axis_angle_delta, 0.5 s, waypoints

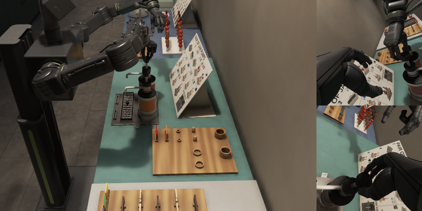R 430 155 258, 1 -1 -100, 49 87 -1, 29, tips 13 16 104, 21 58 105, 4 56 105, -9 36 46, -19 35 42. L 477 297 335, 0 -39 -92, -51 79 -34, 54, tips 13 -6 105, 20 -73 105, 6 -73 105, -8 -34 55, -18 -33 50. Base. Camera 475 -1217 957, 0 81 -58, 100 -1 -1

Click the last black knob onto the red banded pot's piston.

right position: 0.0 0.0 -0.1; gripper: 4.0; thumb: 0.0 -0.6 -0.1; index: -0.1 0.7 0.0; middle: 0.0 0.8 0.0; ring: 0.0 -0.1 0.1; little: 0.0 0.0 0.1
left position: 0.0 0.0 0.0; gripper: 5.4; thumb: 0.0 0.0 0.0; index: 0.0 0.0 0.0; middle: 0.0 0.0 0.0; ring: 0.0 0.0 0.0; little: 0.0 0.0 0.0
base: 0.0 0.0 0.0
